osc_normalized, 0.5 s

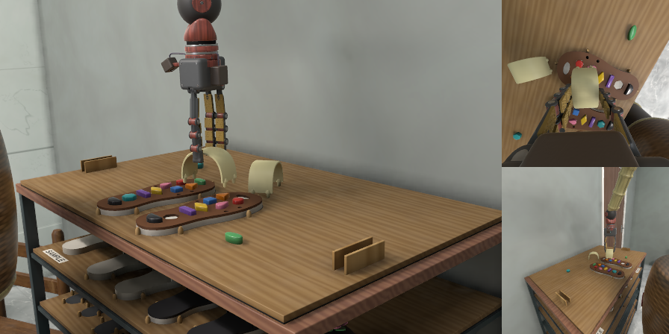R 475 -319 136, 0 -1 -100, -97 -25 0, 53. Base. Camera -279 -1153 369, 71 67 -24, 68 -73 -3

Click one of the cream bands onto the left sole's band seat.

[0.081, 0.656, -0.102, 0.000, -0.003, -0.448, 0.36, 0.000, 0.000, 0.000]
